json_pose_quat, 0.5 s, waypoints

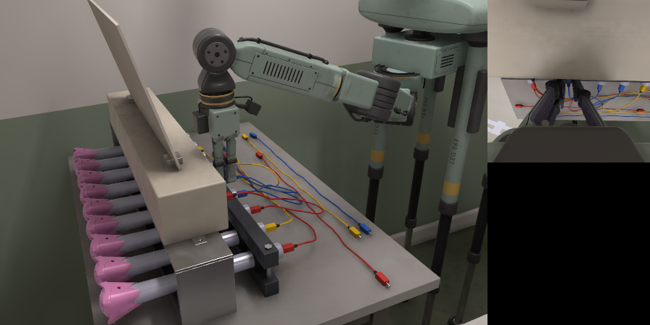R 843 80 180, -1 0 -100, -17 -99 0, 12. Base. Camera 1235 771 600, -48 -75 -45, -83 56 -4
{"arm": {"position": [0.843, 0.080, 0.180], "rotation": [0.002, 0.997, -0.083, -0.003], "gripper": 0.012}, "base": [0.000, 0.000, 0.000]}

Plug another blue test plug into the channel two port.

{"arm": {"position": [0.857, 0.077, 0.180], "rotation": [0.001, 0.997, -0.083, -0.001], "gripper": 0.000}}
